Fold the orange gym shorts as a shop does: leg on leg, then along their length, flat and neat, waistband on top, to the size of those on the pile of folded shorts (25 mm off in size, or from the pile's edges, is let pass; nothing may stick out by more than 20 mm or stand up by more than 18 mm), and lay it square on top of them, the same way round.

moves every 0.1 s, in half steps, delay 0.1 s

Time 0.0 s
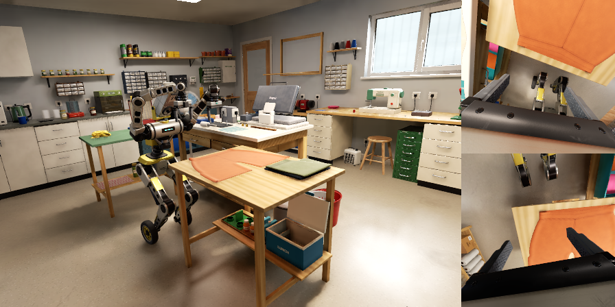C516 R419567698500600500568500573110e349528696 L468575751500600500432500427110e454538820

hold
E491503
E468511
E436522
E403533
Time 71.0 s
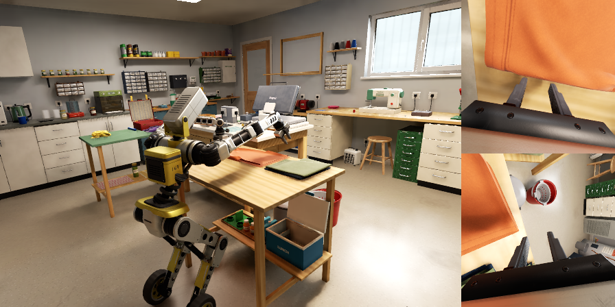C516 R591610691546580538560440553037e529571608 L476629710499600500563500423044e407564697

L497520500499500498500
L497524500
L500524500
L500522500
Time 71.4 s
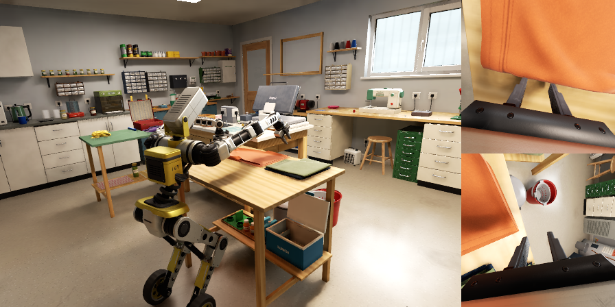C516 R591610691546580538560440553037e529571608 L476633710500600499563500423044e406567698

L500518500
L500512500
L500510500
L500508500
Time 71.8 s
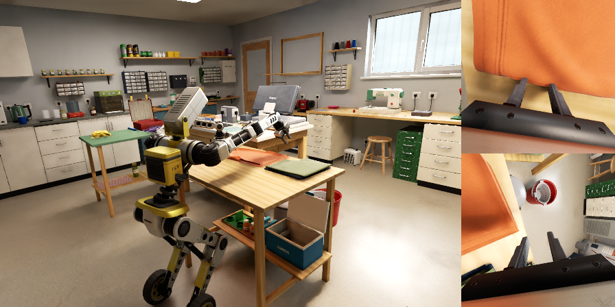C516 R591610690546580538560440553037e529571608 L476637710500600499563500423044e406568699

L500506500
L500506500
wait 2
L501504502
L501496502
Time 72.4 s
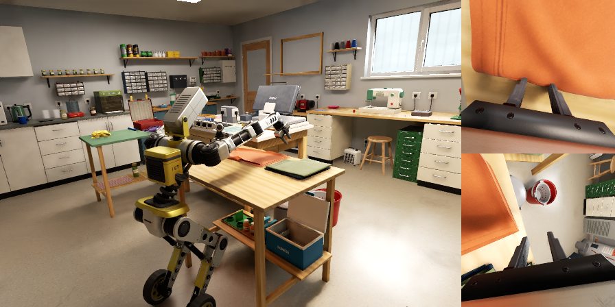C516 R591610690546580538560440553037e529571608 L476637710500600500563500423044e406568699

L500486500
L500476500
L502466499e500480493
L512460486
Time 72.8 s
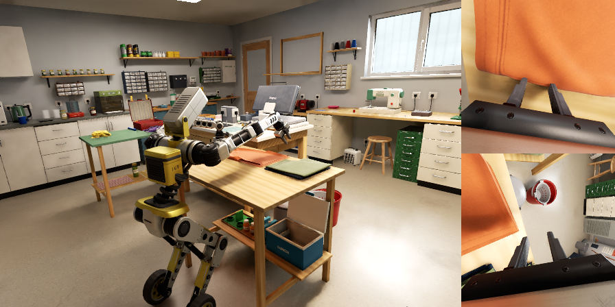C516 R591610690546580538560440553037e529571608 L476634710500600499563500423044e406566698

L523460470
L533474460
L541488454
L542496450
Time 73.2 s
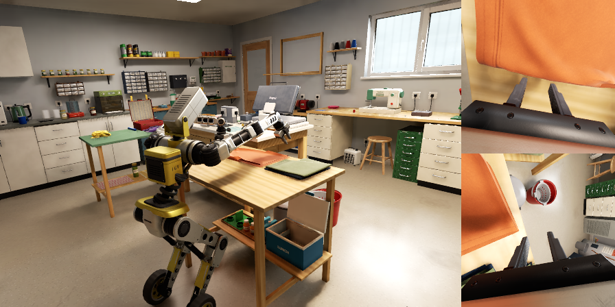C516 R591610690546580538560440553037e529571608 L482626703500600499563500423044e412563695

L544500449e542494476
L541510451
L536518455
L522524473
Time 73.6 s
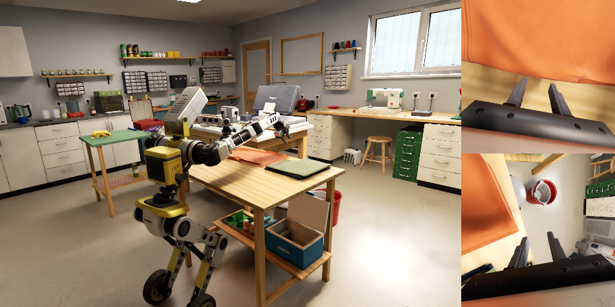C516 R591610690546580538560440553037e529571608 L491628692500600499563500423044e421564690

L510526490
L502526499
L500526500
L498520501
